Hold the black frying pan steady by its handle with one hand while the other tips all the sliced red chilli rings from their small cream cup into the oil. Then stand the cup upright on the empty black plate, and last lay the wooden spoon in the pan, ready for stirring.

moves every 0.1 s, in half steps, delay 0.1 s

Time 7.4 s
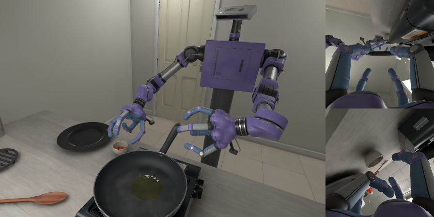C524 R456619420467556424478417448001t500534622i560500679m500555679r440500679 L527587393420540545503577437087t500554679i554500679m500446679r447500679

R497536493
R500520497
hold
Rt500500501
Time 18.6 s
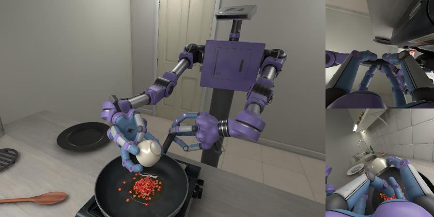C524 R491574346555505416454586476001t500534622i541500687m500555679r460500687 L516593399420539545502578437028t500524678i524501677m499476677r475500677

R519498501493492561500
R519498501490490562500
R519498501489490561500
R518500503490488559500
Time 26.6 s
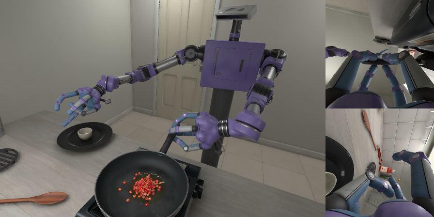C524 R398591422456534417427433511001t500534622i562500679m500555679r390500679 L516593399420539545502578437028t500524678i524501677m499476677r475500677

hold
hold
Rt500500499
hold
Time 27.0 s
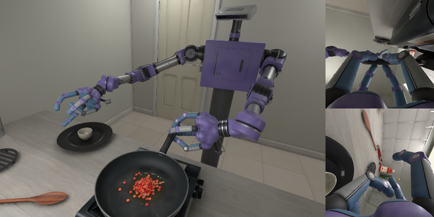C524 R398591422456534417427433511001t500534622i562500679m500555679r390500679 L516593399420539545502578437028t500524678i524501677m499476677r475500677

hold
R507500483497500498500 Lt500494497i497499499m504504498r504504498
R514500463493498495500 Lt500499500i499500500m501501500r501501500
R524500436489498495500t500500501 Lt500502500i502500500m500498500r498500500
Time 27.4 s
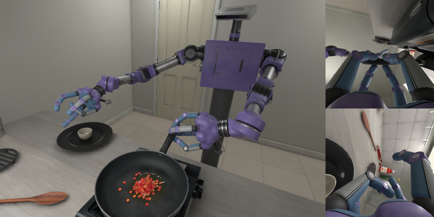C524 R400591418458534416425435512001t500534621i562500679m500555679r390500679 L516593399420539545503578437029t500524678i524501677m499476677r475499677

R533498416484500491500 Lt500504500i504500500m500496500r496500500
R541500394481500489500 Lt500509499i509499500m501491500r491500500
R546500383479498488500 Lt500524499i522499501m501479501r479500501
R548500377479498488500 Lt500524500i523499501m501477501r478501501
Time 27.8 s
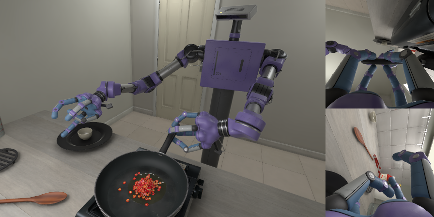C524 R408591398461526412420442518001t500535622i562500679m500555679r390500679 L516593399420540545503577437051t500537678i534500677m499466678r465499677

R548502377479500488500 L503500500t500515500i517500501r484501501
R546504376478500489500 L513494492t500505501i508500501
R545506378476500488500 L525488486i503500501m500497501
R543508384479498488500 L543482477500496500500
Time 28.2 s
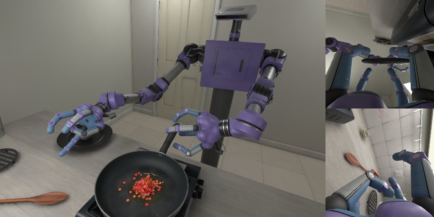C524 R419591372464516408415453525001t500534622i562500679m500555679r390500679 L518591398420540545503577436083t500552679i551500679m500449678r449500678

R539512393481498489500 L557480475500490500500i501500500
R527514416486500492500 L570478474500484500500
R516518440492502494500 L576478473500480500500
R503522465495502497500 L580480474500478503500
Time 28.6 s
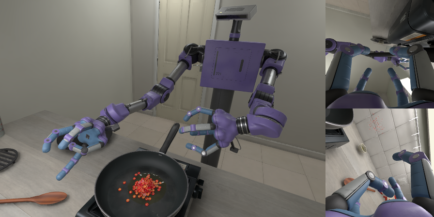C524 R426593353466508406412462529001t500535622i562500679m500555679r390500679 L534586391415541534511577437084t500552679i552500679m500448679r449500678

R496528478 L582480475500474503500
R492532487 L583482476502472501500
R494530491 L582482477500470500500
R496530492 L577486478500472500500
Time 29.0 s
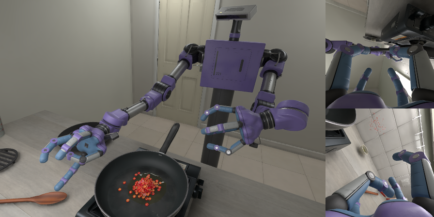C524 R425599350466508406412463529001t500534622i562500679m500555679r390500679 L551583386410540515524577440084t500552679i552500679m500448679r449500678

R497526493 L569488483502474501500
R498520496 L554490487502480501500
R498516499 L537492489500486500500
R497512500 L519496494
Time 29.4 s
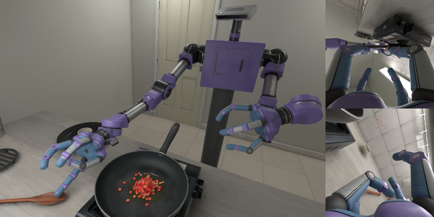C524 R425603349466508406412463529001t500535622i562500679m500555679r390500679 L561581383408540503531577444084t500552679i552500679m500449679r449500678

R497510500 L507500497500498500500
R500506500
hold
hold
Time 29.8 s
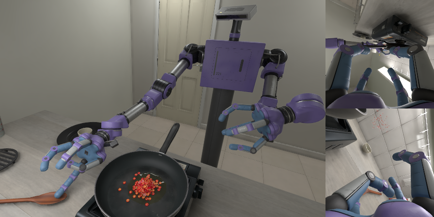C524 R425604349466508406412463529001t500534622i562500679m500555679r390500679 L562581383408540503532577445084t500552679i552500679m500449679r449500678

hold
hold
hold
hold
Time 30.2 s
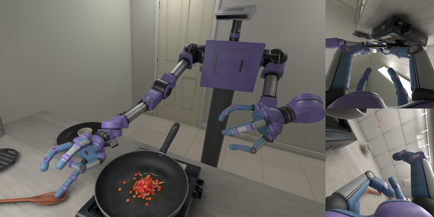C524 R425604349466508406412463529001t500535622i562500679m500555679r390500679 L562581383408540503532577445084t500552679i552500679m500449679r449500678

hold
hold
hold
R500502500
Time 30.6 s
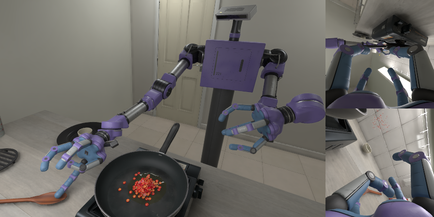C524 R425604349466508406412463529001t500535622i562500679m500555679r390500679 L562581383408540503532577445084t500552679i552500679m500449679r449500678

R500504500
R500504500
hold
Rr499500499
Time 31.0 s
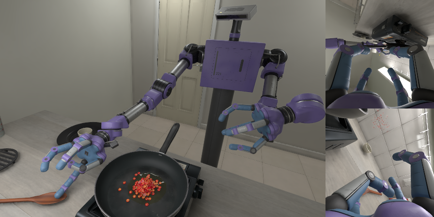C524 R425605349466508406412462529001t500534622i562500679m500555679r391500679 L562581383408540503532577445084t500552679i552500679m500449679r449500678

Rr498499498
hold
Rr497499498
Rr496499499
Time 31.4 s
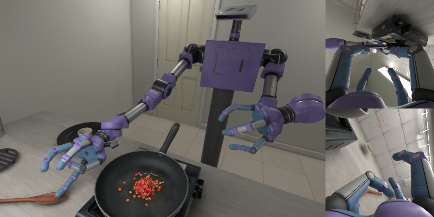C524 R425605349466508406412462529001t500535622i562500679m500555679r391500678 L562581383408540503532577445084t500552679i552500679m500449679r449500678

Rr497499500
R502502501r500498501
Rr501499502
R503500502500500497500r501499501
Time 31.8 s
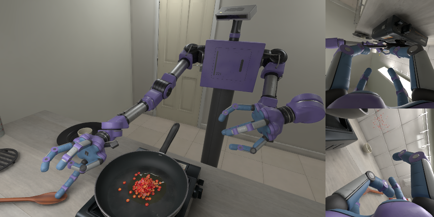C524 R425605350466508406412462529001t500534622i562500679m500555679r391499679 L562581383408540503532577445084t500552679i552500679m500449679r449500678

R507500505502498497500
R507500507r499500499
R507498510502496497500r497501497
R510500510503496495500
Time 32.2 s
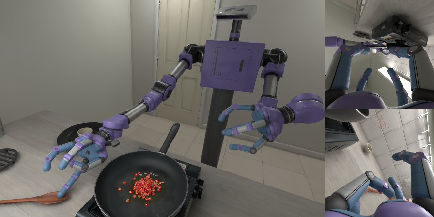C524 R427605351467510406411464527001t500535622i562500679m500555679r392500680 L562581383408540503532577445084t500552679i552500679m500449679r449500678

R512498514505496496500r496501497
R518498516505494496500r496500499
R522498521506494495500r497499500
R529500525509492491500r501497502
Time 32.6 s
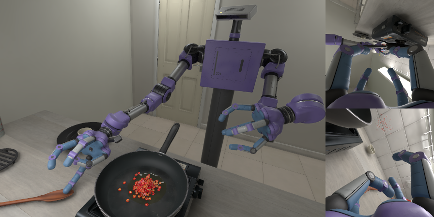C524 R430604354471515405409465523001t500534622i562500679m500555679r389501678 L562581383408540503532577445084t500552679i552500679m500449679r449500678

R539500535513490489500r502496502
R550500548515486486500r502496502
R559498555518484486500r500498500
R565500556518484486500r497500498
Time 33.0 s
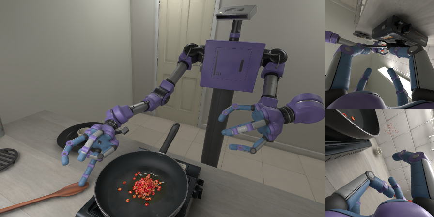C524 R440605363480527406405471512001t500535622i562500679m500555679r393498681 L562581383408540503532577445084t500552679i552500679m500449679r449500678

R568500556515484486500r494502496
R569502554514486488500r494504496
R569500551511488488500r493504496
R567500548509490491500r494503497
